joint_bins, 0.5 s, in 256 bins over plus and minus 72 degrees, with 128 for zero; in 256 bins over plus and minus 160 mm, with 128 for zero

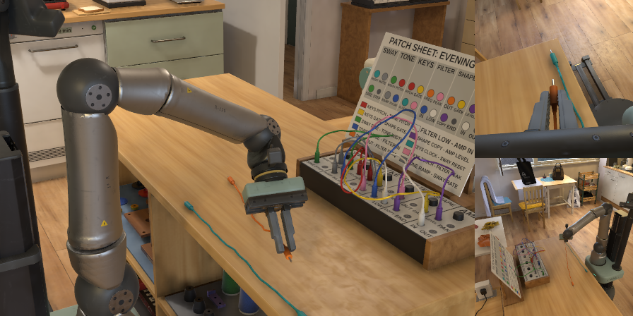R joints -9 -6 -7 125 -44 80 -56, 334 -143 81, -17 -68 -71, -96 27 -3, 11. Torso joints 270. Base. Camera -234 -982 677, 45 80 -39, 87 -49 0

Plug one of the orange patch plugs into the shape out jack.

136 131 113 84 171 132 107 0 128 128 128 128
